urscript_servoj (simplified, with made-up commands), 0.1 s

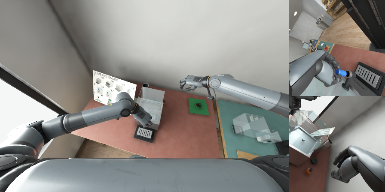R joints 26 85 -46 114 99 -23 -43, 557 -274 321, 31 7 -95, 47 85 22, 18, tips 16 30 124, 25 64 125, 6 64 124, -13 40 67. L joints 27 47 -60 126 70 -60 -66, 350 -6 238, 22 -17 -96, 61 79 0, 12, tips 17 -30 124, 25 -62 125, 6 -56 124, -14 -43 57. Torso joints 838. Base. Head 0 55. Camera 122 0 842, 57 0 -82, 0 -100 0
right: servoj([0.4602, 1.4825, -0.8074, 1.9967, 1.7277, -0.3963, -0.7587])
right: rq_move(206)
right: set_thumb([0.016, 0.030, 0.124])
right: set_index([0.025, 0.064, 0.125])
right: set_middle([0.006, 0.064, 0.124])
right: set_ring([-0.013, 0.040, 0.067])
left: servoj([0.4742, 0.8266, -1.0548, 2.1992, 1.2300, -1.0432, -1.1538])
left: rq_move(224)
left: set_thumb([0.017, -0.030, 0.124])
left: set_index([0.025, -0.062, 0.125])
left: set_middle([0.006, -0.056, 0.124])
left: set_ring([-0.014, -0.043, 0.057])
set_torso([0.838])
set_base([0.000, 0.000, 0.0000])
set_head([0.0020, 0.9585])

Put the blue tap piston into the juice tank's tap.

right: servoj([0.4590, 1.4821, -0.8059, 1.9949, 1.7322, -0.3971, -0.7641])
right: set_thumb([0.017, 0.030, 0.123])
right: set_middle([0.006, 0.065, 0.124])
left: servoj([0.4868, 0.8150, -1.0602, 2.1776, 1.2476, -1.0620, -1.1471])
left: rq_move(255)
left: set_thumb([0.017, -0.037, 0.122])
left: set_index([0.025, -0.057, 0.124])
left: set_middle([0.006, -0.052, 0.123])
left: set_ring([-0.013, -0.043, 0.057])
set_base([0.000, 0.000, -0.0003])
